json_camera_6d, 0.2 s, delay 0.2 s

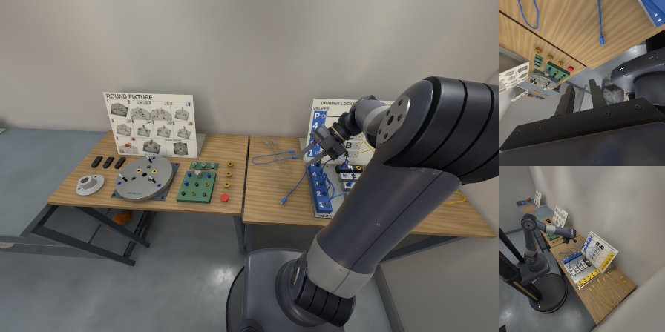R 188 -20 590, -64 60 49, 64 76 -9, 30. Base. Camera 662, 0 -63 -78
{"arm": {"position": [0.188, -0.020, 0.590], "rotation": [0.423, -0.254, 0.870, 0.642, 0.761, -0.090], "gripper": 0.030}, "base": [0.000, 0.000, 0.000]}

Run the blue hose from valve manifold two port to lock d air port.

{"arm": {"position": [0.185, 0.030, 0.641], "rotation": [0.465, -0.017, 0.885, 0.642, 0.695, -0.324], "gripper": 0.030}, "base": [0.000, 0.000, 0.000]}
